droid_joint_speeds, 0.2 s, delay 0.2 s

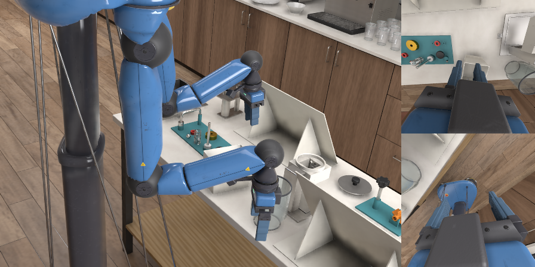R joints 0 -6 118 0 -113 0, 389 -214 182, 0 0 -100, 0 -100 0, 94. L joints 14 0 122 -1 -114 6, 422 306 230, 12 5 -99, 35 -94 0, 30. Torso joints 817. Base. Camera 151 -1296 1067, 5 87 -49, 100 -2 6

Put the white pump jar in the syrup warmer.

[0.00, 0.00, 0.00, 0.00, 0.00, 0.00, 0.00, -0.59, -0.27, 0.00, 0.01, 0.03, 0.64, 0.68, 0.000, 0.000, 0.000, 0.00]
